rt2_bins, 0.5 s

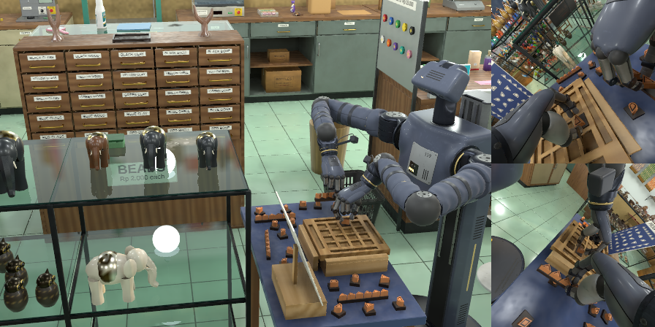R 350 -160 892, 1 1 -100, 25 97 1, 5, tips 15 36 124, 24 57 125, 6 57 125, -10 41 57, -21 40 52. L 395 -25 877, 3 0 -100, -96 27 -3, 23, tips 15 -28 124, 24 -66 125, 7 -66 125, -10 -40 66, -22 -39 59. Camera 1412 1379 1828, -38 -83 -41, -91 42 0

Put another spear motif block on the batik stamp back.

0 151 189 137 128 128 126 255 128 128 128 128 128 128 128 128 128 128 129 127 128 129 128 157 194 136 129 129 85 197 128 128 128 128 129 129 128 128 128 128 128 128 128 128 128
